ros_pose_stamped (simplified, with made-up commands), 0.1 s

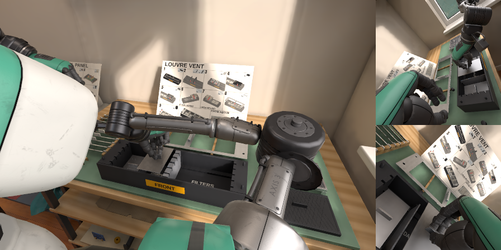R 479 -49 105, 6 -15 -99, 99 -10 8, 0, tips 15 38 124, 24 53 125, 6 52 125, -11 43 56, -22 42 51. L 513 202 267, 5 -20 -98, -26 94 -20, 14, tips 15 -32 124, 24 -61 126, 7 -61 125, -10 -40 66, -21 -39 59. Base. Camera 24 -216 499, 84 12 -52, 14 -99 -1
right_pose: {position: {x: 0.4792, y: -0.0489, z: 0.1051}, orientation: {x: 0.742, y: 0.666, z: -0.028, w: 0.078}}
right_gripper: {position: 0.0000}
right_thumb: {thumb_x: 0.0152, thumb_y: 0.0380, thumb_z: 0.1241}
right_index: {index_x: 0.0238, index_y: 0.0528, index_z: 0.1250}
right_middle: {middle_x: 0.0063, middle_y: 0.0521, middle_z: 0.1252}
right_ring: {ring_x: -0.0105, ring_y: 0.0425, ring_z: 0.0557}
right_little: {little_x: -0.0219, little_y: 0.0417, little_z: 0.0507}
left_pose: {position: {x: 0.5134, y: 0.2016, z: 0.2666}, orientation: {x: -0.132, y: 0.986, z: -0.101, w: 0.011}}
left_gripper: {position: 0.0138}
left_thumb: {thumb_x: 0.0151, thumb_y: -0.0324, thumb_z: 0.1243}
left_index: {index_x: 0.0235, index_y: -0.0614, index_z: 0.1257}
left_middle: {middle_x: 0.0066, middle_y: -0.0610, middle_z: 0.1255}
left_ring: {ring_x: -0.0102, ring_y: -0.0401, ring_z: 0.0659}
left_little: {little_x: -0.0212, little_y: -0.0388, little_z: 0.0593}
base: {forward: 0.0000, left: 0.0000, turn_left: 0.000}

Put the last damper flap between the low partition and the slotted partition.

right_pose: {position: {x: 0.4795, y: -0.0488, z: 0.0958}, orientation: {x: 0.742, y: 0.665, z: -0.028, w: 0.078}}
right_thumb: {thumb_x: 0.0161, thumb_y: 0.0500, thumb_z: 0.1195}
right_index: {index_x: 0.0225, index_y: 0.0475, index_z: 0.1230}
right_middle: {middle_x: 0.0054, middle_y: 0.0459, middle_z: 0.1222}
right_ring: {ring_x: -0.0108, ring_y: 0.0428, ring_z: 0.0554}
right_little: {little_x: -0.0215, little_y: 0.0417, little_z: 0.0507}
left_pose: {position: {x: 0.5132, y: 0.2019, z: 0.2663}, orientation: {x: -0.132, y: 0.986, z: -0.101, w: 0.011}}
left_gripper: {position: 0.0139}
left_thumb: {thumb_x: 0.0150, thumb_y: -0.0322, thumb_z: 0.1244}
left_index: {index_x: 0.0235, index_y: -0.0615, index_z: 0.1257}
left_middle: {middle_x: 0.0066, middle_y: -0.0609, middle_z: 0.1255}
left_ring: {ring_x: -0.0103, ring_y: -0.0408, ring_z: 0.0652}
left_little: {little_x: -0.0208, little_y: -0.0389, little_z: 0.0593}
